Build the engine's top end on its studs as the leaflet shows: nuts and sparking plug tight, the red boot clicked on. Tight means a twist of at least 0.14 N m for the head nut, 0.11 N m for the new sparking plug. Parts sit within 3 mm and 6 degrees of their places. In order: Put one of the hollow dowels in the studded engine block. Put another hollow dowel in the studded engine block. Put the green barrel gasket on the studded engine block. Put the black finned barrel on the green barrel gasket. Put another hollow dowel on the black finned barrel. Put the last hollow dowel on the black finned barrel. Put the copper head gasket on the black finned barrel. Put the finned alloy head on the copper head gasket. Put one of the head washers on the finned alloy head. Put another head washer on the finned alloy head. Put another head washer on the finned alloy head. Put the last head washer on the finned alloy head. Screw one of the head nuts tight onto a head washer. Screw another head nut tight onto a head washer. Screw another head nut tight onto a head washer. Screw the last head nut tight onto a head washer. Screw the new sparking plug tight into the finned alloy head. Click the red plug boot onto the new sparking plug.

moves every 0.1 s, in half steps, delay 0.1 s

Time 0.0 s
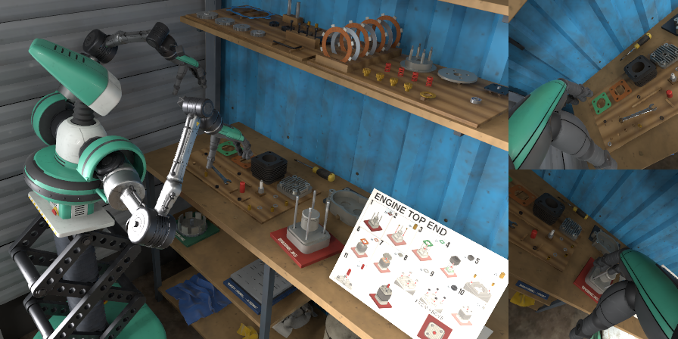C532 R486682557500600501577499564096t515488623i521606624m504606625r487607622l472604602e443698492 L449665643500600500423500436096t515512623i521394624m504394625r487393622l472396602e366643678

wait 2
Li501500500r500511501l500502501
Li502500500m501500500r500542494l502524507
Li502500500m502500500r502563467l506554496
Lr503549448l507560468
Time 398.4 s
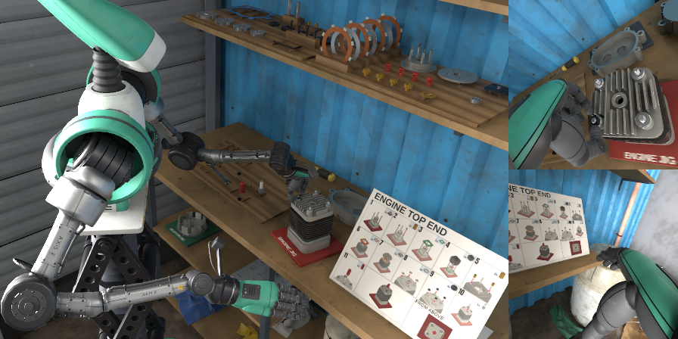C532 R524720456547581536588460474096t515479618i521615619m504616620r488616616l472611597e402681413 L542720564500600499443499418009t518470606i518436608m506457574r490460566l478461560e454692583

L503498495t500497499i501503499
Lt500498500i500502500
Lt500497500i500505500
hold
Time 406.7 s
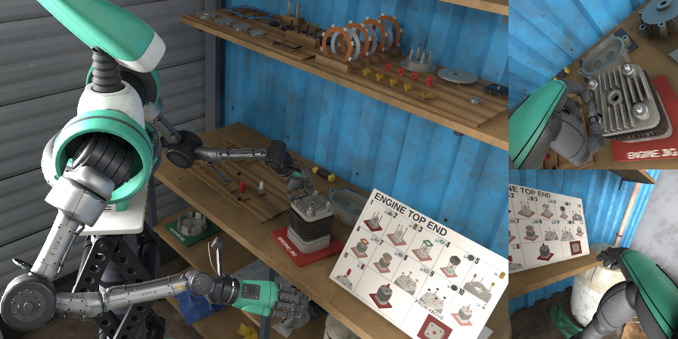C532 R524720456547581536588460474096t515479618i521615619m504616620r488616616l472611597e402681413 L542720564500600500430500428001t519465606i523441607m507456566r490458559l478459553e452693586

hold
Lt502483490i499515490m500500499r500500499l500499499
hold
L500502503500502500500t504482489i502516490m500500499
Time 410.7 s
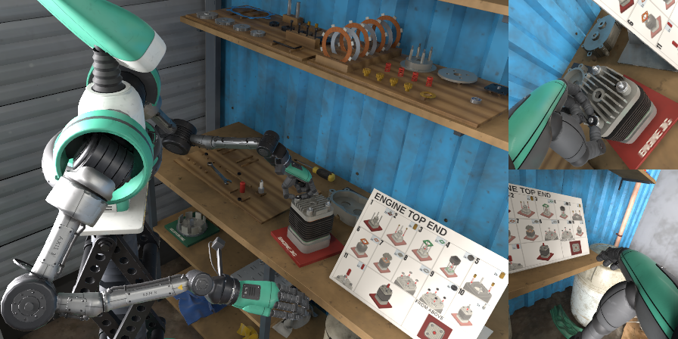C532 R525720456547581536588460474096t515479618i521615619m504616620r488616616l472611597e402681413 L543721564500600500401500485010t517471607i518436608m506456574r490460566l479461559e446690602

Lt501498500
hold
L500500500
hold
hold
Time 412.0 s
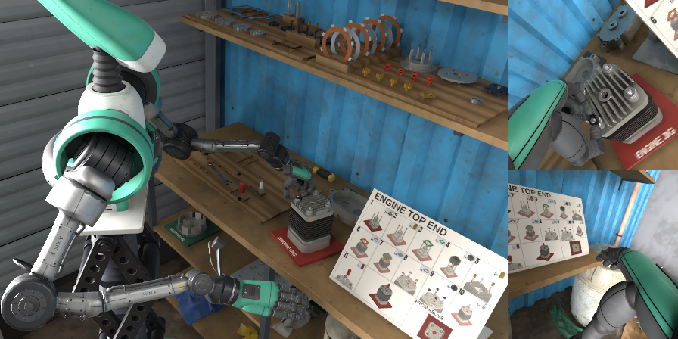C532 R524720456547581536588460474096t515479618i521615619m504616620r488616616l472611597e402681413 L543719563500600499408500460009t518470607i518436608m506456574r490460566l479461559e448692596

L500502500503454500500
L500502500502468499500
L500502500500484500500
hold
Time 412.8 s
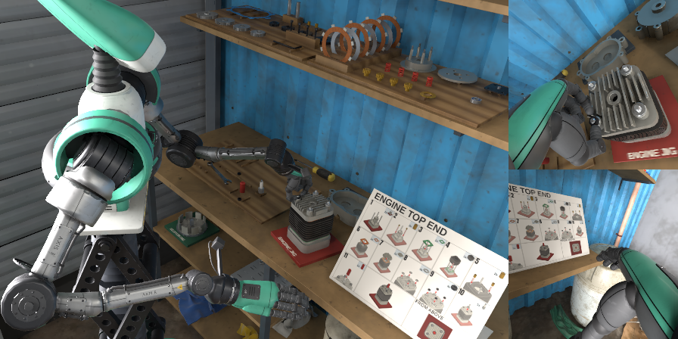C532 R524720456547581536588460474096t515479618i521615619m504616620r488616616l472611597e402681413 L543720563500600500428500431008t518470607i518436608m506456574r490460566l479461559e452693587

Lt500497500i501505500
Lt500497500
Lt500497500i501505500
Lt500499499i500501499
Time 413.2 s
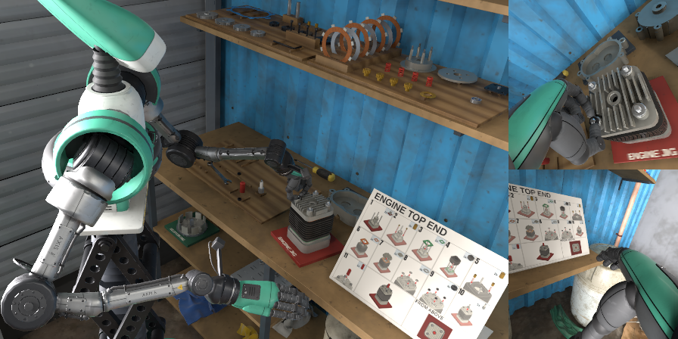C532 R524720456547581536588460474096t515479618i521615619m504616620r488616616l472611597e402681413 L543720563500600500428500431003t518466607i519441608m506456574r490460566l479461559e452693587

Lt501494496i501508496m500500499r500499498l500500499
Lt502486491i503514491m500500497r500500497l500500497
Lt502481488i504518487l501500497
Lm500500497r500500497
Lt502480488i504520487m500500497r500500497l501499498
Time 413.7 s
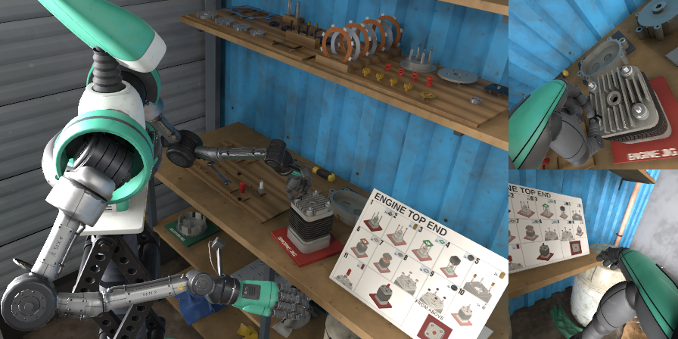C532 R524720456547581536588460474096t515479618i521615619m504616620r488616616l472611597e402681413 L543720563500600500428500431002t518465606i518442608m506456571r491460563l479461557e452693587

L498504501m500500497l500500498
L500506500m500500497r500500497l500500498
L500510500501500502500m500500497l500500498
L500512500m500500497r499500497l500499498
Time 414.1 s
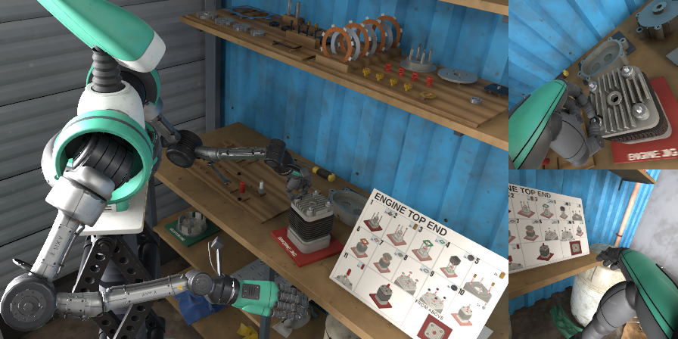C532 R524720456547581536588460474096t515479618i521615619m504616620r488616616l472611597e402681413 L543719564501600500428500431001t518466606i519442608m506456567r491460560l479460554e452693587

hold
Lm500499497r500499498l500499498
hold
hold
L500512500500516500500r499498499l500499499
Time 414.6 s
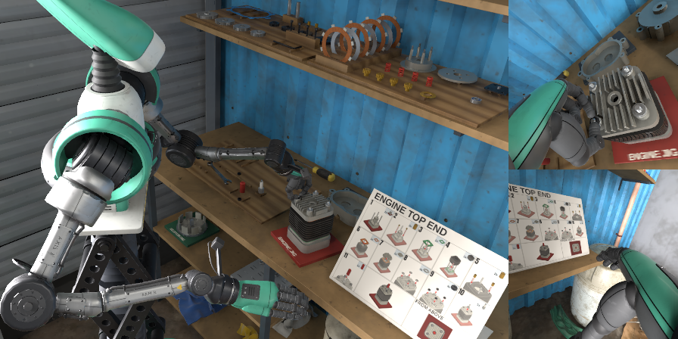C532 R524720456547581536588460474096t515479618i521615619m504616620r488616616l472611597e402681413 L543719564500600500428501430002t518466606i519442608m506455563r490459557l479459551e452693587

L500512500501530502500
L500512500500538503500e484498537
L500512500500538503500e484496537
L501512502500538503500e483496535
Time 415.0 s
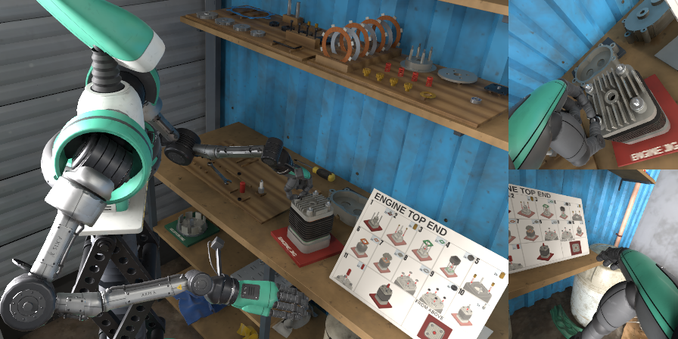C532 R524719456547581536588460474096t515479618i521615619m504616620r488616616l472611597e402681413 L543719564501600500416501446002t519466606i519442608m506455563r490458556l478458551e449692593

L501512502500536503500
L500512500500524500500
L500512500500510500500
hold
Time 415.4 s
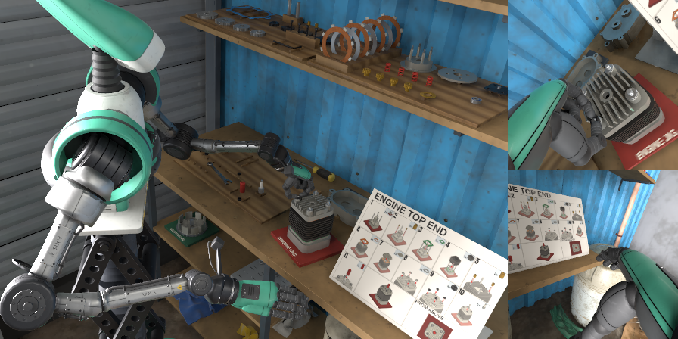C532 R524719456547581536588460474096t515479618i521615619m504616620r488616616l472611597e402681413 L543719564501600500407501463002t521466606i519442608m506455563r490458556l478458551e447692597

hold
L500514500500516503500
L500514500500526503500
L500514500501520502500
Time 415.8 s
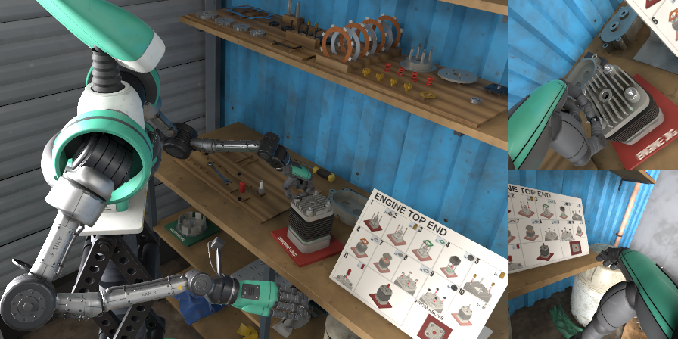C532 R524719456547581536588460474096t515479618i521615619m504616620r488616616l472611597e402681413 L543719564501600500406501467003t521466606i519442608m506455563r490458556l478458551e447691598

L500514500501510502500t497480488i504521485r500499500
hold
hold
L503500500500500500500
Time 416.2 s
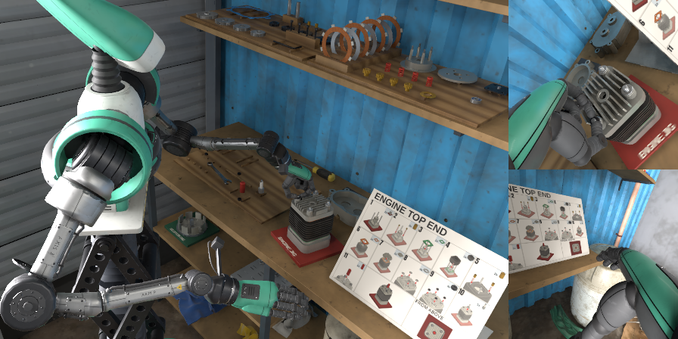C532 R524719456547581536588460474096t515479618i521615619m504616620r488616616l472611597e402681413 L543719564501600500403501476003t522466606i518442609m506455563r490457556l478458551e446691600

hold
hold
L501502502
L500500500500500500500
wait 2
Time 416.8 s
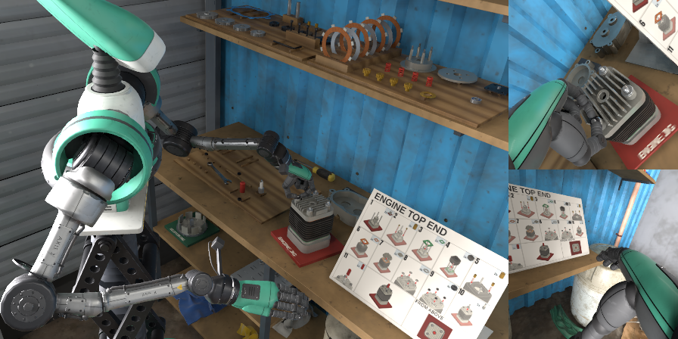C532 R524720456547581536588460474096t515479618i521615619m504616620r488616616l472611597e402681413 L543719564501600500403501475003t521466607i519442609m506455563r490457556l478458551e447691600

hold
Lt499481488i504520485
Lt498490495i502511493
Lt500501500i500501500
Li500499500
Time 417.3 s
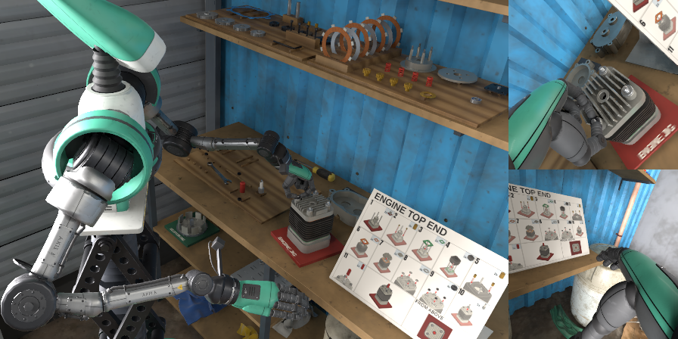C532 R524720456547581536588460474096t515479618i521615619m504616620r488616616l472611597e402681413 L543719564501600500403501475003t521466607i519442609m506455563r490457556l478458551e447691600

Lt500502500i500498500
Lt500503500i500497500
Lt500502500
Lt499499500i500498500m500501503r500501502l500501502
Lt498499500m500501506r500503504l500501503
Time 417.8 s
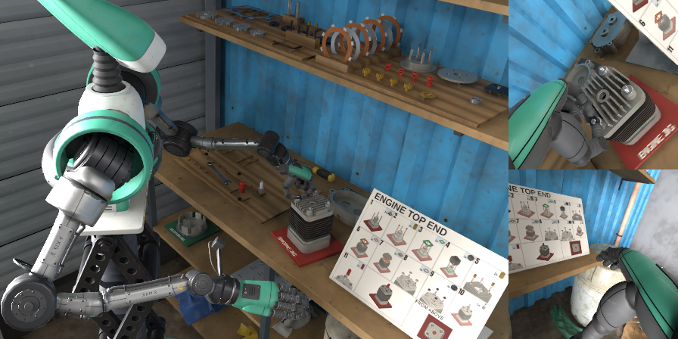C532 R524720456547581536588460474096t515479618i521615619m504616620r488616616l472611597e402681413 L543719564501600500403501475007t521469607i519439609m506455563r490457556l478458551e446691600

Lt497501500i499497499m500500506r500503505l501502506
L498500501501502502500i499498499m500500506r500501506l500501504
Lm500500505r500500504l500500502
Lm500500502r500499503l500500502
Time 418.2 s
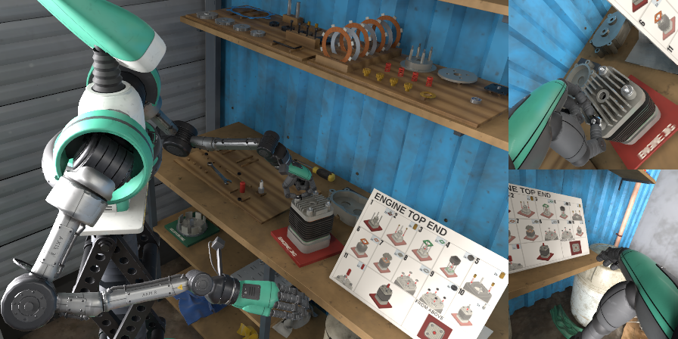C532 R524720456547581536588460474096t515479618i521615619m504616620r488616616l472611597e402681413 L543719564500600501403501476008t518469607i518436608m506456571r490460563l478460556e447691600

Lm500500502r500500502
Lm500500502r500500502
L500498500l501500501
L500492500m500500501
L500480500l501500501
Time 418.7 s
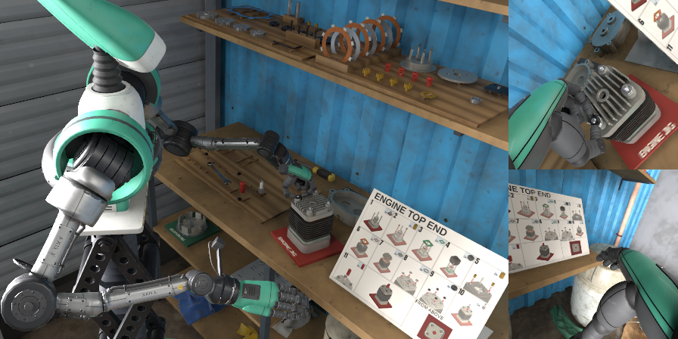C532 R524720456547581536588460474096t515479618i521615619m504616620r488616616l472611597e402681413 L543719564500600501403500476009t518470607i518436608m506456574r490460566l478460558e447691600

L495480507500498500500t500502500i500498500
L489490515500494500500l500501501
L476502534500484500500
L463508555500474500500
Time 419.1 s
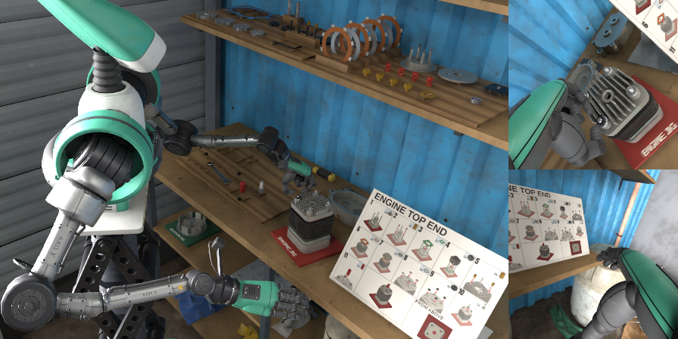C532 R524720456547581536588460474096t515479618i521615619m504616620r488616616l472611597e402681413 L541716566500600501404501473011t518471607i518435608m506456574r490460566l479461559e445691602

L448516575500464500500
L436522594500456500500
L428526603500452500500
L426528607500450500500
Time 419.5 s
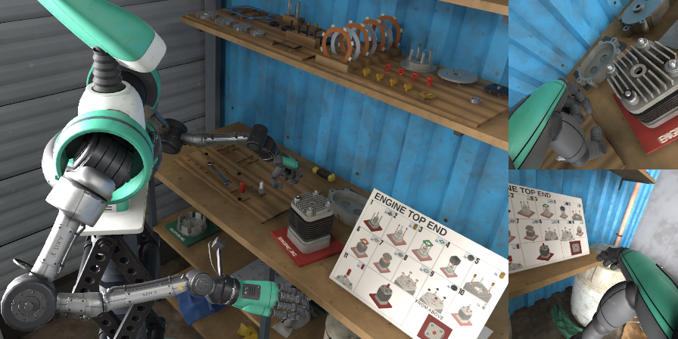C532 R524720456547581536588460474096t515479618i521615619m504616620r488616616l472611597e402681413 L532719580500600500413501451011t518472607i518434608m506456574r490460566l479461560e436692606

L426528607500448500500e431494530
L427528606501448502500
L427528606501448502500
L426530607501448502500
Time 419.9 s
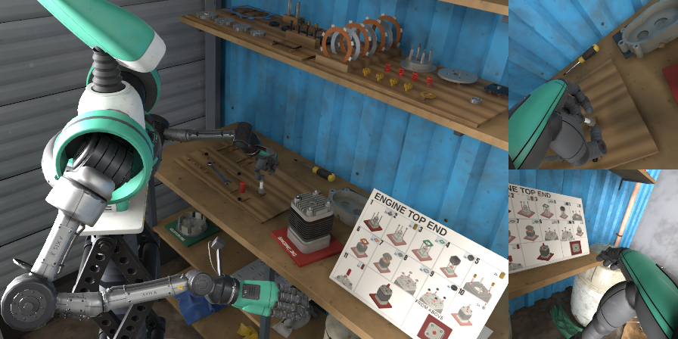C532 R524720456547581536588460474096t515479618i521615619m504616620r488616616l472611597e402681413 L514726605500600500440500420011t518472607i518434608m506456574r490460566l479461560e417691613

L426530610501448502500
L426528607500448500500e450490509
L426528607500450500500
L427530609501450502500
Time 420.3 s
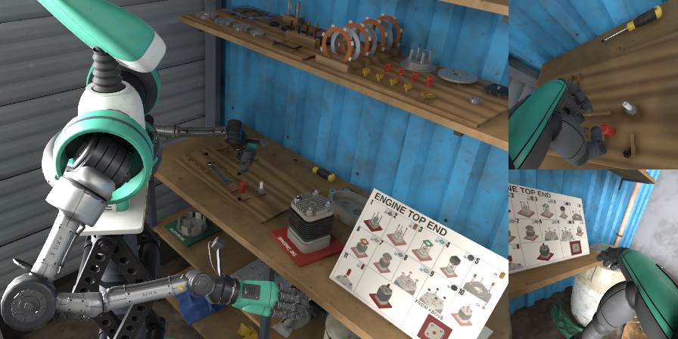C532 R524720456547581536588460474096t515479618i521615619m504616620r488616616l472611597e402681413 L501731625501600500469500405011t518472607i518434608m506456574r490460566l479461560e408690614

L427530609501448502500
L426528607501448502500
L426528607501448502500e486498499
L426530607501448502500e494496502
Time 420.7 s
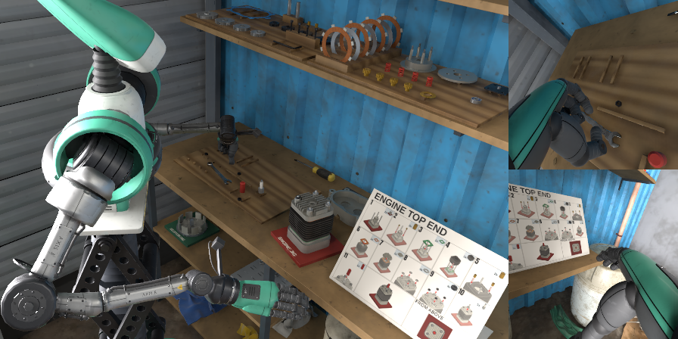C532 R524720456547581536588460474096t515479618i521615619m504616620r488616616l472611597e402681413 L484738651500600499510499400011t518472607i518434608m506456574r490460566l479461560e401689614

L427528609502448499500e504498505
L426528607500448500500e512498505
L429530605501450502500e522498510
L431530601501452502500e530494514
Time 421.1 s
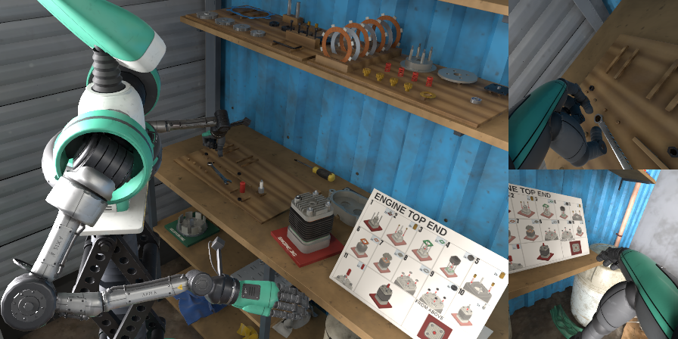C532 R524720456547581536588460474096t515479618i521615619m504616620r488616616l472611597e402681413 L468744674501600499546499411011t518472607i518434608m506456574r490460566l479461560e403688615

L442532586501458502500
L455530567502468499500
L469526544502480499500
L483520523501488502500
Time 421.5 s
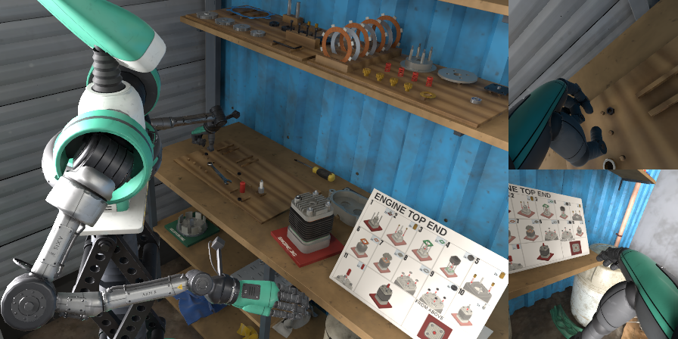C532 R524720456547581536588460474096t515479618i521615619m504616620r488616616l472611597e402681413 L457751690501600499568499427011t518472607i518434608m506456574r490460566l479461560e409687618

L494512508
hold
hold
hold
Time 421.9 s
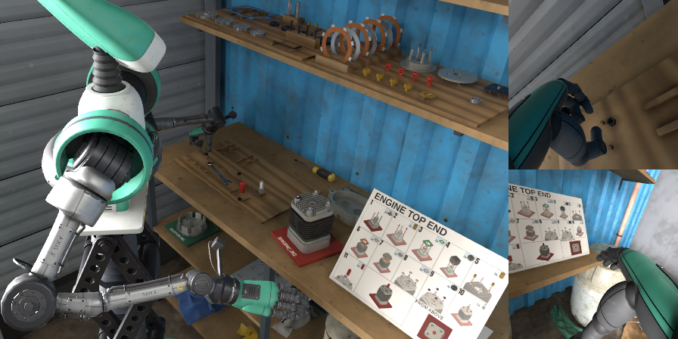C532 R524720456547581536588460474096t515479618i521615619m504616620r488616616l472611597e402681413 L456753692500600500571500429011t518472607i518434608m506456574r490460566l479461560e411687618

hold
L505508503
L511516509
L513524512
L512530511
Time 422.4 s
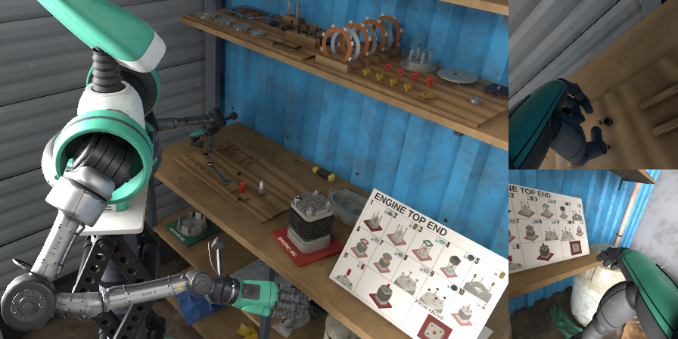C532 R524720456547581536588460474096t515479618i521615619m504616620r488616616l472611597e402681413 L457755693500600500570500429011t518472607i518434608m506456574r490460566l479461560e415687619

L507528505
L501520502
L500510500
hold
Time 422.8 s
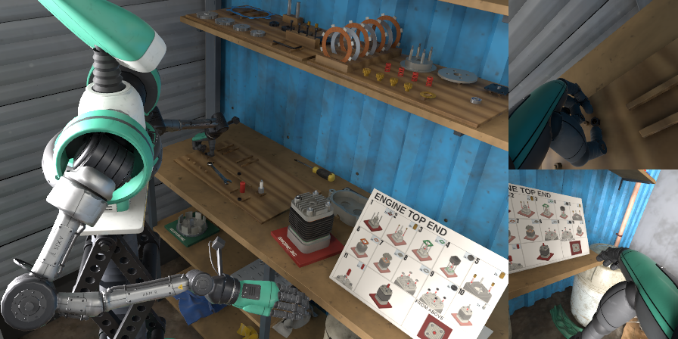C532 R524720456547581536588460474096t515479618i521615619m504616620r488616616l472611597e402681413 L458761694500600500570500429011t518472607i518434608m506456574r490460566l479461560e418687618

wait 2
L500500500
L500502500
hold
L500504500
hold
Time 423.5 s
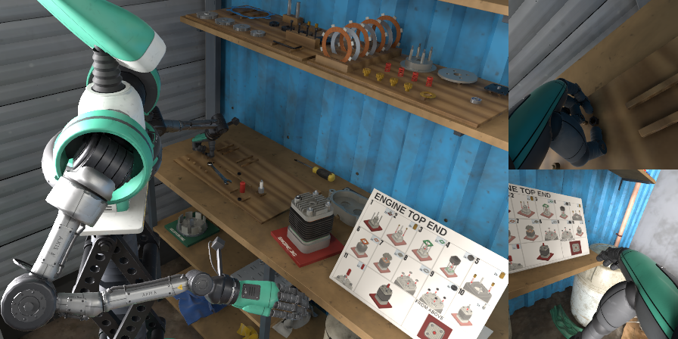C532 R524720456547581536588460474096t515479618i521615619m504616620r488616616l472611597e402681413 L458761694500600500570500429011t518472607i518434608m506456574r490460566l479461560e418687618

L500502500t499501500
Lt499495500i500505500
Lt500495500
hold
L499504498i501505500
